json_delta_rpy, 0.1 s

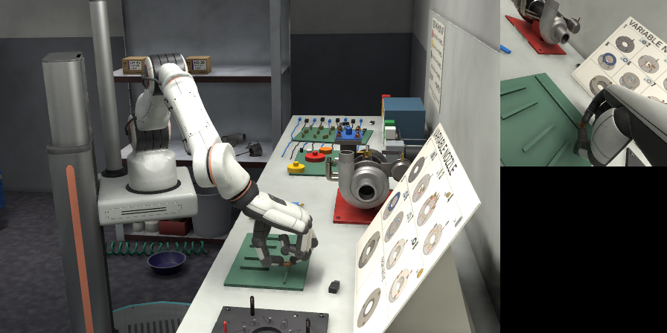R 322 -660 843, 6 -1 -100, 100 -6 6, 1, tips 25 49 154, 26 83 157, 9 61 96, -14 57 86, -30 57 78. Base. Camera 27 -1835 1450, 17 94 -30, 98 -19 -3

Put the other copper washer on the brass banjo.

{"arm": {"position": {"x": 0.3, "y": 0.0, "z": 1.4}, "grip": 0.00}}
